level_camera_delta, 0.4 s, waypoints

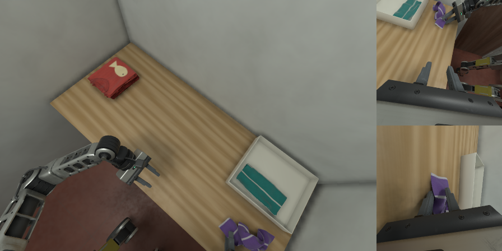R 243 843 -201, 24 62 75, 19 -78 59, 29. L -85 675 31, 58 70 -40, -57 1 -82, 38. Base. Camera 1653, 7 94 35, 100 -8 0

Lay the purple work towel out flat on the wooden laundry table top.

R502500505500500500500 L500501500501500501500 B501500500
